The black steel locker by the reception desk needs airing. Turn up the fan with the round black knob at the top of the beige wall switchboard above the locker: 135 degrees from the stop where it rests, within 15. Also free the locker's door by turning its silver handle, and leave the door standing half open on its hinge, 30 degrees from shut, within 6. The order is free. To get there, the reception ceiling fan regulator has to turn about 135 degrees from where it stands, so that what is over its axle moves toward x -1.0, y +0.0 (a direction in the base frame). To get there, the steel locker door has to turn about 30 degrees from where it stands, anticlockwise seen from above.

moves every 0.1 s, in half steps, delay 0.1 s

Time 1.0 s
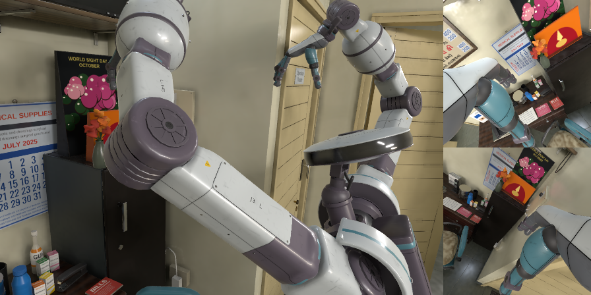C514 R567502515499600500411499545119t521486652i530630654m506630655e674517539 L440508464500600501589500454119t521514652i530370654m506370654e474527364

hold
Ri499500500m500498500
Ri497500500m500476498
Ri494500500m501446482
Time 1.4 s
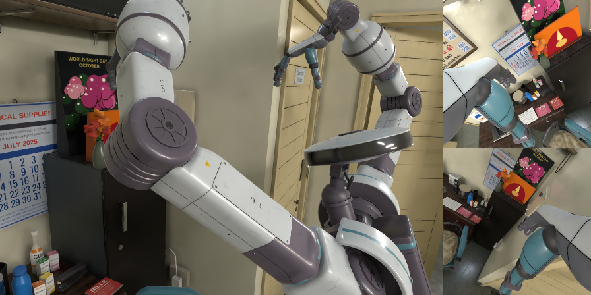C514 R567502516499600500411499545119t521486652i529630654m506629654e674517539 L440508464500600501589500454119t521514652i530370654m506370654e474527364

Ri493500499m502432454
Rm502450448
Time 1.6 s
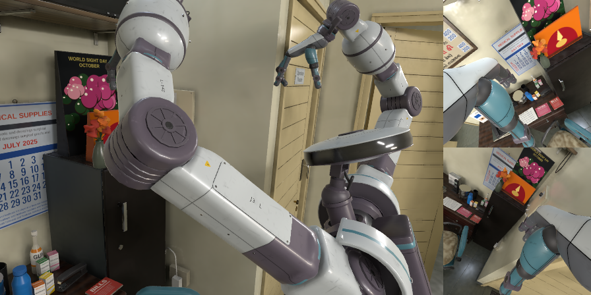C514 R567502516499600500411499545103t521486652i526629653m506591646e674517539 L440508464500600501589500454119t521514652i530370654m506370654e474527364

Rm502477461
hold
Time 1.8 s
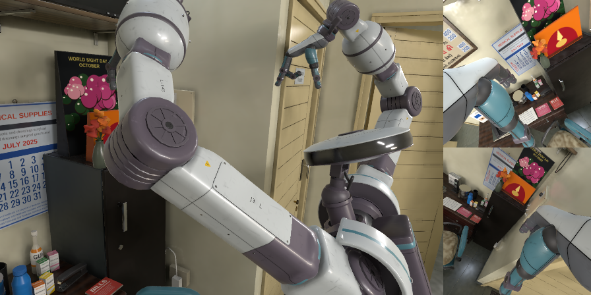C514 R567502515499600500411499545085t521486652i522626654m508557607e674517539 L440508464500600501589500454119t521514652i530370654m506370654e474527364

Rm501498492
Rm500500494
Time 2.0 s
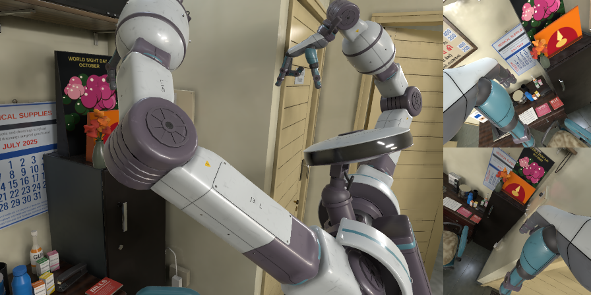C514 R567502515499600500411499545083t521486652i522625654m508554598e674517539 L440508464500600501589500454119t521514652i530370654m506370654e474527364

R494496497494498503500 L500504504498500502500t500497501i500503501m500504500
R481492490487496506500 L501512508498500504500t500493501i500507501m500507500
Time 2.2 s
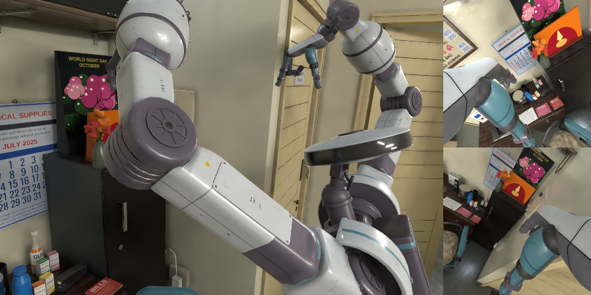C514 R567502515499600500411499545083t521486652i522625654m509554594e674517539 L440508464500600501589500454119t521514652i530370654m506370654e474527364

R457482479473494511500 L500524518495502509500t500490501i500510501m500510500
R433472466458490517500 L499538526493502513500t500489500i500511500m500511500
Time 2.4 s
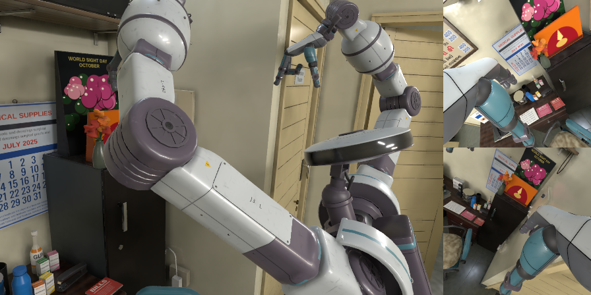C514 R564501514497600495410500544083t521486652i522625654m508555593e673517540 L440510465498600500589502454113t522509653i530376655m506375654e474527364

R412464456444486523500 L500550534492502515500t500490500i500510500m500511500
R402460451438486523500 L500554536490502517500t500490500i500510500m500511500
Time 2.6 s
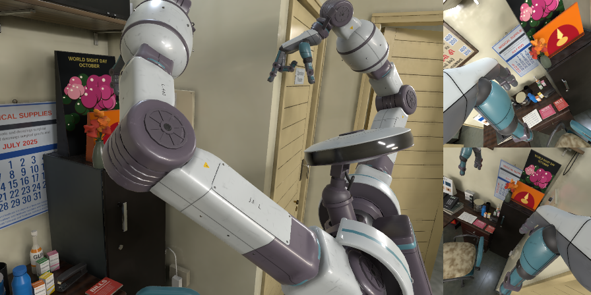C514 R557497509491597479408500540083t521486652i522625654m508555593e670516542 L440514468493600497588505453099t522502653i530383655m506382654e473528364

R397456448434488524500 L501554538490504517500i500509500m500510500e495506507
R399454446435488526500 L502554536492504517500t500494500i500504500m500505500
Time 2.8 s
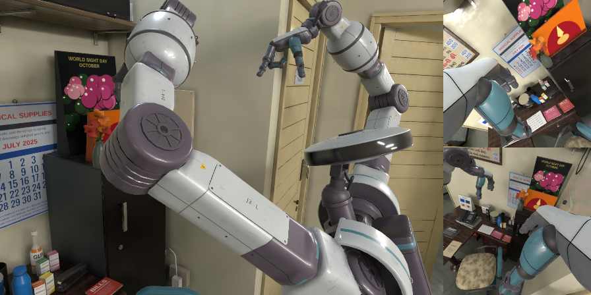C514 R546493503486590459406501535083t521486652i522625654m508555593e665516545 L440519471487599493587508452087t522496653i530389655m506389654e472529365

R399456446435490526500 L504554534492504517500t500499500i500499500m499500500
R397456444435492526500 L504556534492504519500t500491500i500504500m500502500
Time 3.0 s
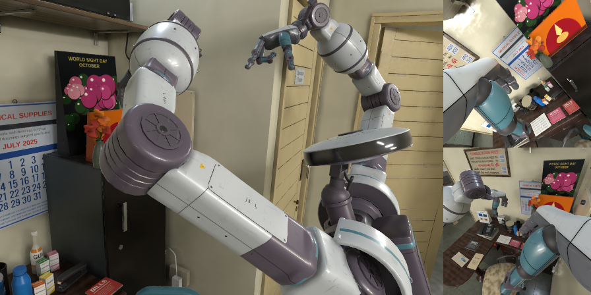C514 R536487497481578440405501531083t521486652i522625654m508555593e659516549 L440525475481598491586512451081t522493653i530392655m506392654e472530365

R395460446432496524500 L502556534492504519500t500499500i500501500m500502500
R395462448430500524500 L500558534492504517500t500495500i500502500e493508511
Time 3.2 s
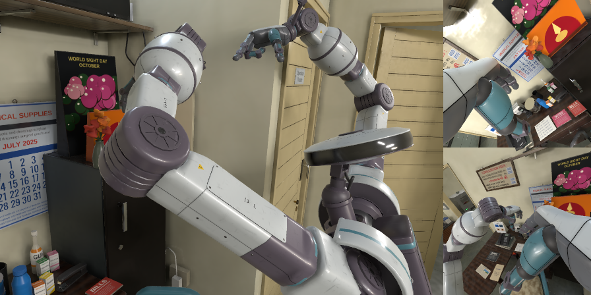C514 R526482490477561424404499528083t521486652i522625654m508555593e654516552 L440530478474596488585517449077t522490653i530393655m506392654e471531367

R402462451430502524500 L500556534492506517500t500501500e493506513
R408464455430504524500 L502556534492506517500e494506515
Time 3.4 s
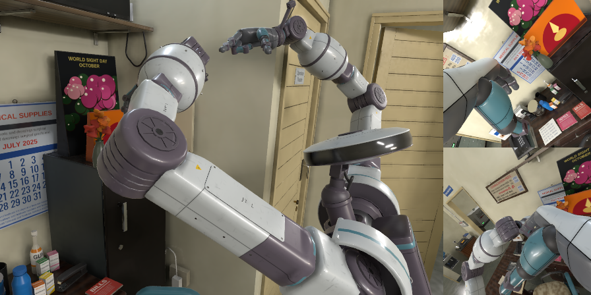C514 R515477485474541413404499528083t521486652i522625654m508555593e648517555 L439536482468594486583520448075t522489653i530393655m506394654e470532368

R417470460430508524500 L504556532492506517500
R426478467430512522500 L504558532492506517500
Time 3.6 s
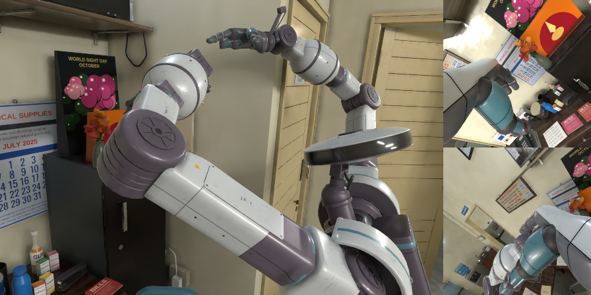C514 R506473480471518406405498530083t521486652i522625654m508555593e643518558 L439541485462591484580524445075t522489653i530393655m506394654e469533369

R436482473430516522500 L502556530492508517500
R443486481432518520500 L502558530492508517500
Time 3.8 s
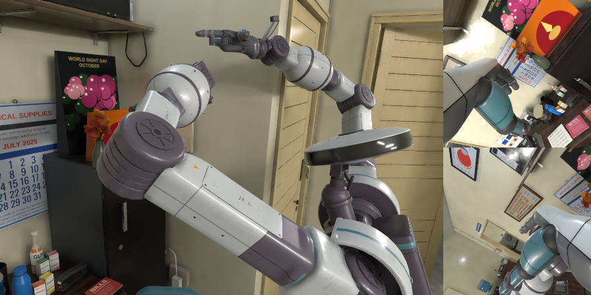C514 R498469477466494406406498534083t521486652i522625654m508555593e639518560 L439547488456588482578527443076t522490653i530393655m506394654e468534371

R454492487432518518500 L504558530492508519500e492510517
R465496496433520516500e455482491 L504558530494508519500e494508517
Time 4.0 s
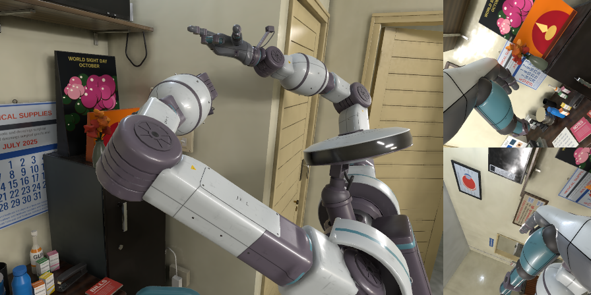C514 R492467476462471412408500540083t521486652i522625654m508555593e635518560 L439553491450585481574530440076t522490653i530393655m506394654e467535373

R478502505433520512500e460478483 L502558530494510517500e492512517
R491506513430520508500e467472474 L502560530494510517500e490516517
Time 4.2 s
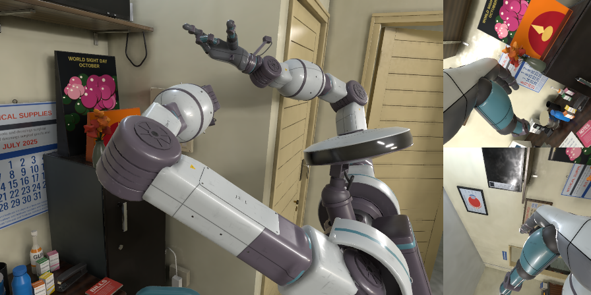C514 R489465476459450424411505545083t521486652i522625654m508555593e630516559 L439558494444581481570534437076t522490653i530393655m506394654e467536375

R504510518430520504500e478466466 L501560528492510517500
R513514525431522498500e491462461 L501558528492512517500
